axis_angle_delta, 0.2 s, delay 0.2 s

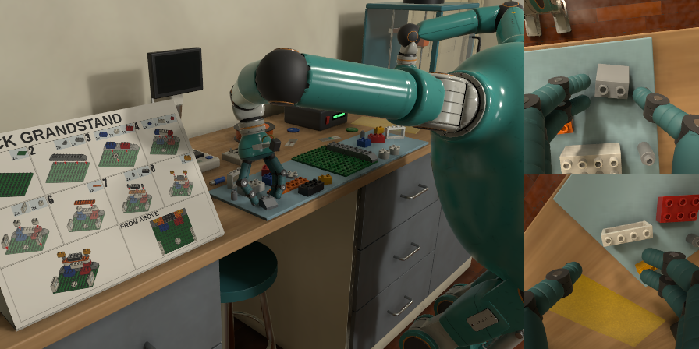R 442 -310 101, 0 0 -100, 66 75 0, 57, tips 0 -38 146, 12 37 146, -12 36 147. L 396 385 31, -29 4 -96, 16 99 0, 41, tips 0 30 145, 12 -28 147, -12 -29 147. Base. Camera -320 1129 494, 65 -67 -37, -72 -70 0

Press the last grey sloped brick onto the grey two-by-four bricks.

right gripper: 5.8; thumb: 0.0 0.0 0.0; index: 0.0 0.0 0.0; middle: 0.0 0.0 0.0
left position: 0.0 0.0 2.0; thumb: 0.0 0.0 0.0; index: 0.0 0.0 0.0; middle: 0.0 0.0 0.0
base: 0.0 0.0 0.0
